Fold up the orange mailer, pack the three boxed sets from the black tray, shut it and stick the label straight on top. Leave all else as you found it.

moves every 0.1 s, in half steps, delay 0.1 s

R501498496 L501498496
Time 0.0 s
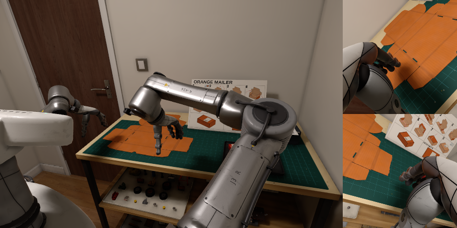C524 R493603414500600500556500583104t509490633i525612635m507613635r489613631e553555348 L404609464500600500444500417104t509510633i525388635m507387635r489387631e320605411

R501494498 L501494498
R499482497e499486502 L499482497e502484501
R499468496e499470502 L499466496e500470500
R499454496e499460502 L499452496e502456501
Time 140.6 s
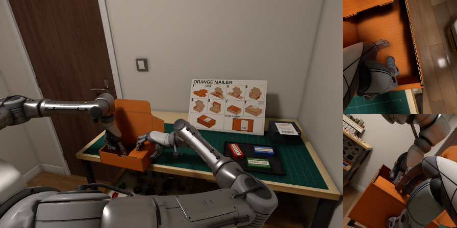C524 R466628436450585519421447530051t513517634i525583636m506586635r489579631e546595343 L415629451437578496422437496000t529409594i529342601m506457569r489459563e343565431

R495508502487500466500t501504500r500502500 Li497505506
R497508501489500471500i500497500m500498500r500501500
R497508501490500473500t500506499i500494499m500497499 Li497506507
R497508501491500476500t500505499r500499500 Li497507508
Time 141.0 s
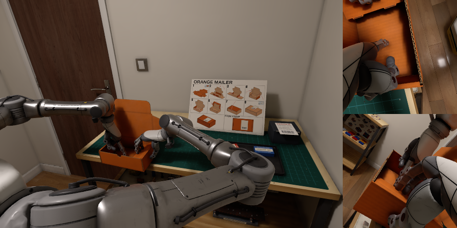C524 R467630436472595511411470534047t514521634i525584635m506586635r489580631e545585349 L414629451437578496422437496000t529409594i529341600m506457569r489459563e343565431

R498506499493500478500t500505499i500494500m500497500r500499500 Li497508509
R501506498493500483500t500504499 Li497510511r501501500
R500504500495500485500t500503500i499495500m500498500 Li496512514
R500504500495500485500t500503500i499495500m500498500
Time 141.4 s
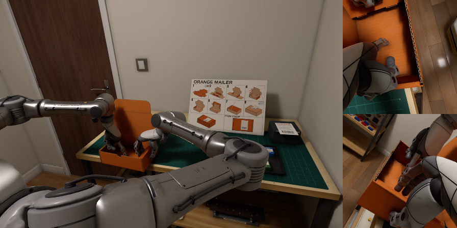C524 R467632436485599505408484535038t515527633i525580635m506582635r489579631e544580353 L415629451438578496422437496000t529409594i529341600m506457569r489459563e343565431

R500502500495500485500t500503500m500497500r500499500 Li496513513
R503504499495500485500t500503500i500495500 Li497512513
R502504501496500486500t500503500i500494499m500497500 Li497511512
R500504500496500488500t500502500e493480514 Li497513513r499499500
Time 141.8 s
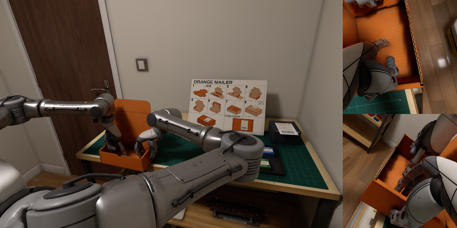C524 R468632436495600502407495536033t515530633i525578636m506579635r489578631e542577356 L415629451438578496422438496000t529409594i529342601m506457569r490460563e343565431

R500502500497500490500t500502500i500494499m500497500r500499500
Rt500502500
Rt500502500
Rt500502499i499495499m500498499 L500500500500500500500i497512513
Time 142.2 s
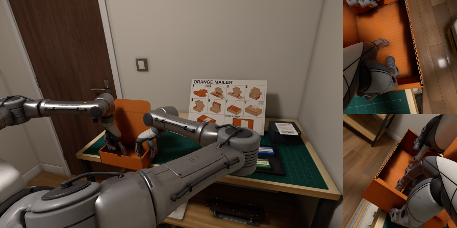C524 R468633436501600500407501536027t516532633i525575635m506577635r489577631e541575358 L415629451438578496422438496000t529409594i529343601m506457569r489459563e343565431

Rt500502499i499494499
Rt500502500m500498500 Li499507507
Rt500505499r500499500 Li502495496
R499498497t500506499m500499500 Li504490489
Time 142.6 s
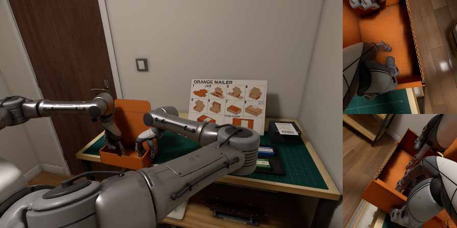C524 R468633436501600500407501536026t516532633i525573635m506575635r489577631e542575358 L415629451440580496420440496000t529409594i527352612m506457569r489459563e341565431

Rt500508498i500495499m500498499 Lt500501500i505495495
R497498497t500509498i500494499r500499500 L494510498500498513500
R498498495t500510498i500493499m500498500 L491516497501498522500i503498498
R499498496499500497500t501512497m500498500r500499500 L491518495t500501499i501498497r501501500
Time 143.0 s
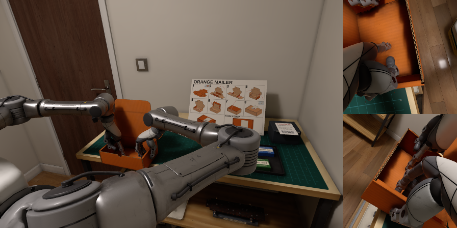C524 R468633436501600500407501536024t516533633i525572635m506573634r489576631e542575357 L415629451437578496422437495000t529410594i530346607m506457569r489459563e343565432

R501500498496500494500t501513496i499492498m500497500r500498500 L491522495499500516500i500498497
R498500499496500492500t501513496i499491498m500497500 Lt500500499i499498497
R498500499t500513496i499491498m500497500r500498500 Lt500500499i498498497
Rt500513496r500498500 Li497499498r501501500
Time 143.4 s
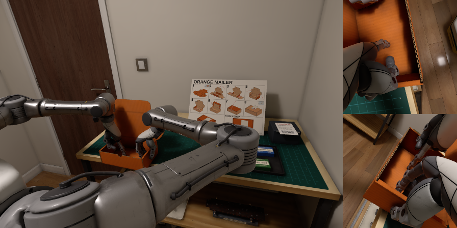C524 R469632435505600498407505536019t516535633i525570635m506571635r489574631e541574359 L415629451437577496423436495000t529410592i529345604m506457569r490460564e343565432

Rt500514496m500497499 L492522497
Rt500514496i499491498r500498500 Li497499500
Rt500514496 Li497501502
Rt500514495i499490497m500497499r500498500 Li498502503
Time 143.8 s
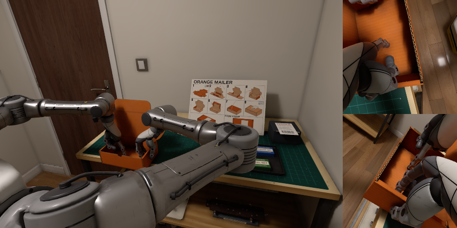C524 R469632435505600499407505536019t516535633i525570635m506571635r489572631e541574359 L415629451437577497423437496000t529410591i528345604m506457569r490460564e343565432

Rt500514495 Li499499498
Rt501518494i499488497m500496499r500498500 Li500498497
R500500500501500503500t502523491i498485495m500494498r500497499
R501498498502500505500t502525491m500493498 Li500498497
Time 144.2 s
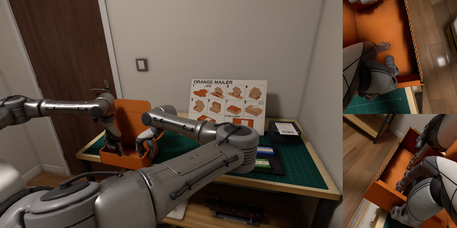C524 R469632435504600499407504536018t516536633i525569635m507570635r489570631e541574358 L415629451437577496423437496000t529410591i528345605m506457569r491461564e343565432

R501496498502500507500t502526490i498484495r500497499 Li501498497
R500494500501500509500t502526490i498484495
R498492499503500510500t502527488i498482494m499492497 Li501498497
R498492499504500508500t502529488
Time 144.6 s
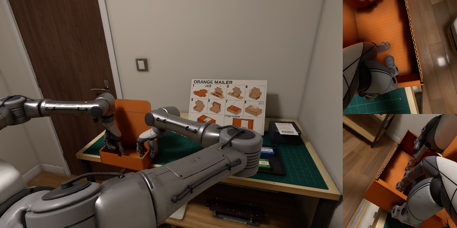C524 R469632435498600501407498536016t516537633i524568635m507569635r489568630e543575356 L415629451437577496423437496000t529410591i529346606m506457569r491461564e343565432

R498492499502500505500t502530487i498481493m500492497 Li502498497
Rt502531486m500492497r500498500
Rt503533485i498480493m500491497
Rt503534485 Li501498497
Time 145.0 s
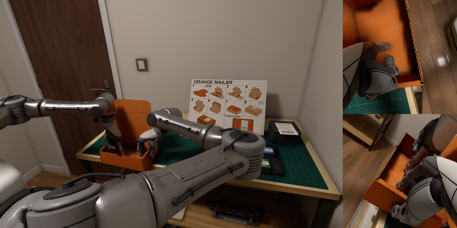C524 R469632435495600502407495536015t516537633i525567635m506568634r489568631e543576355 L415629451437577496423437495000t529410591i529346606m506457569r491461564e343565432

Rt503535484i497479492r500497499
Rt503535483r500497499 Li500498497
Rt503536482m500492497
Rt503538480i498479491m500491496r500498500
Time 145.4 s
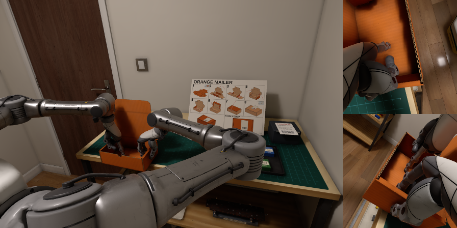C524 R470632435495600502407495536008t517539633i524563635m506564634r489565630e543576355 L415629451437577496423436495000t529410591i529346606m506457569r491461564e343565432

Rt503538480i498480491r500497500
Rt503537480m499494498 Li499497497
Rt503538480r500497499
Rt503538479r500497499 Li498498497
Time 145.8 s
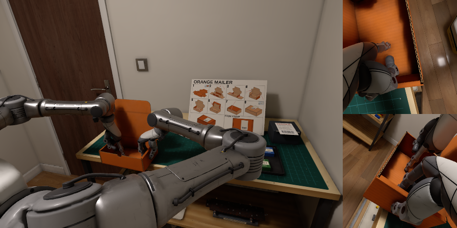C524 R470632435496600501407495536004t517541633i523560634m506562633r489563630e543576355 L415629451437577496423437496000t529410591i529345605m506457569r491460564e343565431

Rt503538479m500494497 Li498498497
Rt503537479
Rt502537479 Li498498497
Rt502537479
Rt502537479 Li498499498
R492496504t502537479
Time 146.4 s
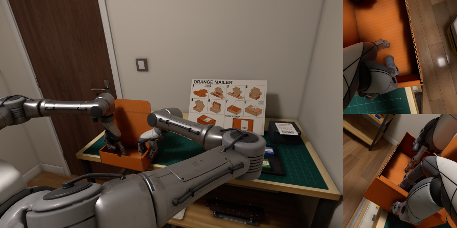C524 R470632435496600501407495536004t517541633i523561634m506562633r489562630e543576355 L415629451437577496423437496000t529410591i529345604m506457569r491460564e343565431

R490504503499500497500t502537479i499483493 Li498500500
R490514503498500493500t501537479 Li498502503
R490522503496500492500t501537479
R489528502494500487500t501536480 L494522500500498517500i500502503
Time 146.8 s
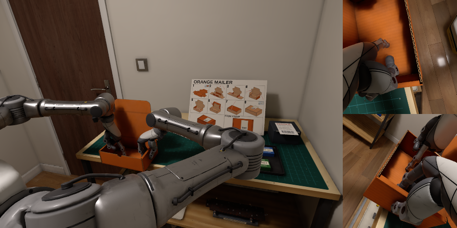C524 R470633435499600501407499536003t517541633i525560634m506561633r489562630e542576356 L414629451437577496423437496000t529410591i528345604m506457569r491461564e343565432

R486532504489498477500t505537480i497480491m500493497
R485536505486498468500t505537480m500494498 Li501502503
R485540505485500465500t505538480r500498500 Li502502503
R490534505489500471500t505539480i503483492 Li502502503
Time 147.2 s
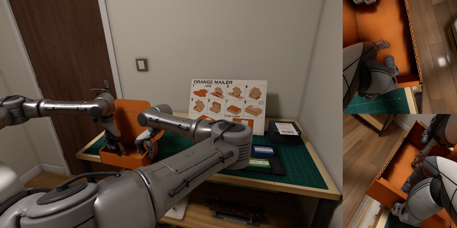C524 R468634435519598493409520535004t516538633i518556632m506558631r489560629e536572365 L414629451437578496423437495000t529410591i528345605m506457569r491461564e343565432

R495532502493500485500t505541479 Li503501501
Rt506542479r500498500 Li503498497
R499528502t506542479i503486494 Li503498497
Rt506542479 Li503498497
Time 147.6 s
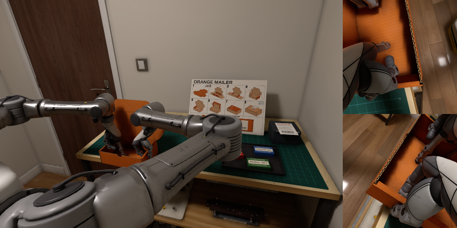C524 R468635435525596491410527535004t516536634i520555631m506557631r489558629e534570367 L415629451437577497423437495000t529410591i529345605m506457569r491461564e343565432

Rt503525491i501492497m500499500
R500522500501500504500t500502500i495498499m499500500r500501500 Li502498497
R503520497501498509500t500499500i495500499m500501500r500502500
R505514498502498511500i498501500 Li501498497
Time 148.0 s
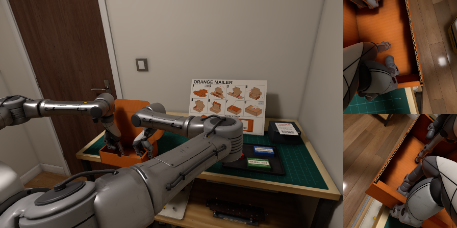C524 R468637435522597492409523535007t516534634i520556632m506557631r489559629e535572366 L415629451437577497423437495000t529410591i530345605m506457569r491461563e343565432

R505502498502500511500t500500499i498501500m500502500r500502500e514502484 Li500498497
R505496498505500510500m500502500r500502500 Li499497497
R505496498505500510500t499496500i498507501m500506501r500507501 Li498497497
R507496498504500512500t499494500i502514502m501509502r500510501 Li497498497
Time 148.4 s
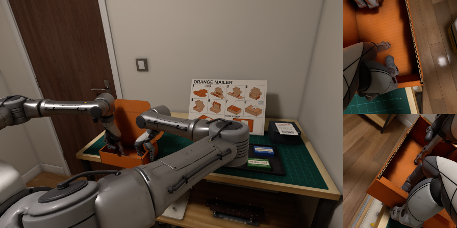C524 R469636435514599495408515536010t516534634i518559632m506561631r489562630e538573362 L415629451437577497423437495000t529410591i530345605m506457569r490460564e343565432

R506498500503500510500t499496500i504514502m501509503r500509501 Li497498497
Rt500498500i504510502m501506502r500506501 Li496498497
Ri504504502m500503502
Ri502500501
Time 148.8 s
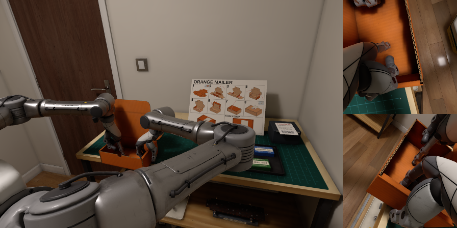C524 R469636435510599496407511536026t515529634i522572635m507570634r489571631e540574360 L415629451437577497423437496000t529410591i529345605m506457569r491461564e343565432

Ri502499501
Ri501499500
hold
Li497498497
R500502500 Li498498497
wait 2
Li499498497
R499496502
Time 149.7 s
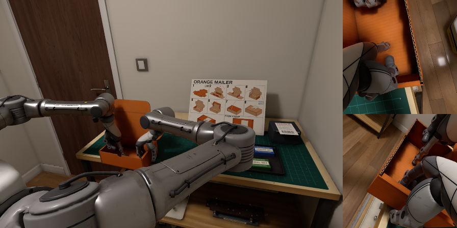C524 R469636435510599496407511536026t515529634i524571635m506571635r489572631e540574360 L415629451437577497423437496000t529410591i529345605m506457569r491461564e343565432

R499470502501500503500
R501438503502500505500
R504422501502500507500
R508424501502502507500
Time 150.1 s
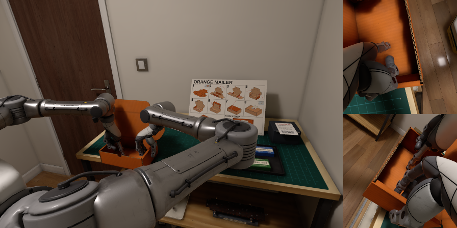C524 R470625435507600498407507536026t515529634i524571635m506571635r489572631e541569359 L415629451437577497423437496000t529410591i529345605m506457569r491461564e343565432

R518458498501504504500
R527496495499506502500
R522520497
R509524499
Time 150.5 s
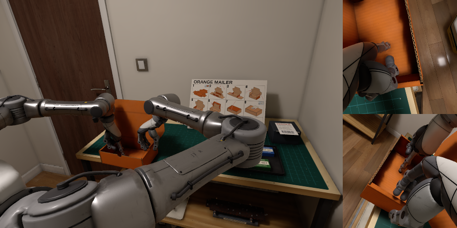C524 R474621434504600498408504539027t515529634i524571635m506573635r489572631e544568356 L415629451437577497423437496000t529410591i529345605m506457569r491461564e343565432

R504526501m500499500
R504530501e496506505 Li500498497
R506528500i501502501m500500502
Rm500501503
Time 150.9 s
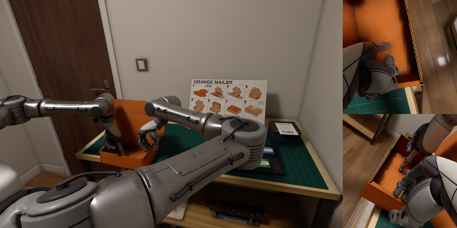C524 R473622435503600499408503538025t515529634i525570635m506570633r489572631e544568356 L415629451436577497423436495000t529410591i529345605m506457569r491460564e344565432

Rm500502504 Li501498497
Ri500501500
Rm500503505 L494520500
R509518503 L495514502
R513512511i500499500m500504506 L497508508i501498497
R519512524 L503506522
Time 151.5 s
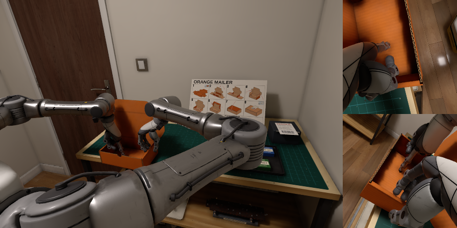C524 R473622435503600499408503538027t515529634i525573636m507570634r489572631e543568356 L415629451436577497423436495000t529410591i529345604m506457569r491460564e345565432

R521514537497502497500 L508508537i500498497
R521518543m499504504 L510510544i497497497
R520518545 L511510546
R522518546m499506504 L511510548
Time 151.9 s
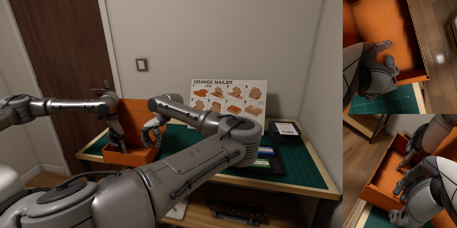C524 R477622442504600499408504539026t515529634i525572636m507570635r489572631e540569360 L417628458434575496425434496000t529410591i534344603m506457569r490461564e351565432

R521518543 L511512546i495498497
R515518529m499507504 L506512532i495498497
hold
Rm499508503 Li494501501
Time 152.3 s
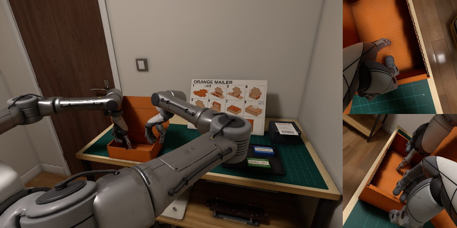C524 R479621449504600499408504539026t515529634i525572636m507569636r489572631e537569364 L420628465434575496425434497000t529410591i534343601m506457569r490461564e356565432

Rm499509503 L494512504i494504506
R504514501 L494508504i494504505
R503490499 L495480502i494504505
R503464497497504497500m499509504 L495446502i494505506
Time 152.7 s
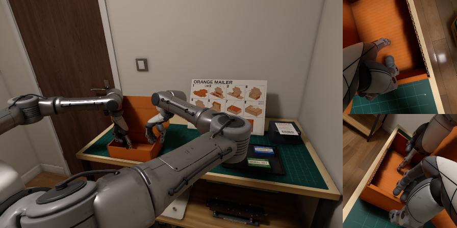C524 R480621449504600499408504539027t515529634i525572636m506572636r489572631e538568363 L420628465434575497425434497000t529410591i532343602m506457569r491461564e356565432

R505450487500512500500m500502501e510468489 L499418497i496503504e511446498
R509452475502520501500m501495498 L498406489i499500500e510444497
R514466471504526501500m501493497 L492414487503492497500i501498498
R517482476503528503500 L484430492506486489500
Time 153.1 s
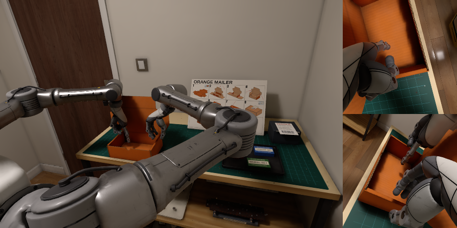C524 R482613447504600499413504548029t515529634i525572636m506575637r489572631e542563358 L419612465432573496427432494000t529410591i527347607m506457569r491461564e355554432

R515490482503528503500 L473456497510482482500
R515494482503528503500 L467482497512478479500
R515490480503530503500e520484467 L462494493512476479500i501500500
R516488478504530501500e521488465 L463494491512476477500
